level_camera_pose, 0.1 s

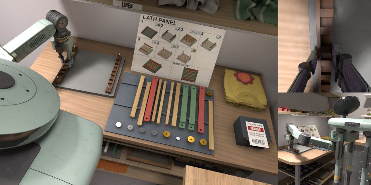R -306 831 854, 0 100 0, 99 0 -16, 25. Base. Camera 1682, 6 77 63, 100 -8 0
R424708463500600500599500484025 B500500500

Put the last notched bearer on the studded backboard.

R424709463500600500599500484014
